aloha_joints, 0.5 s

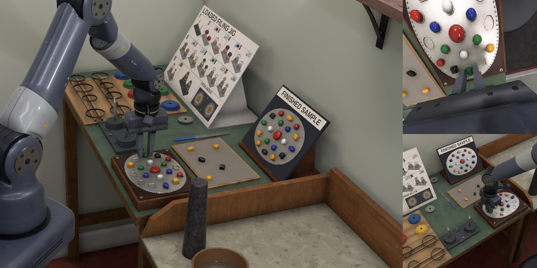R joints 13 44 89 0 48 120, 507 -102 52, 0 0 -100, -73 69 1, 18. Torso joints 505. Camera -943 -818 972, 83 32 -47, 39 -92 7
[0.226, 0.770, 1.546, 0.003, 0.830, 2.100, 0.16, 0.505]

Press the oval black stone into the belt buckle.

[0.252, 0.770, 1.482, 0.002, 0.895, 1.985, 0.16, 0.505]
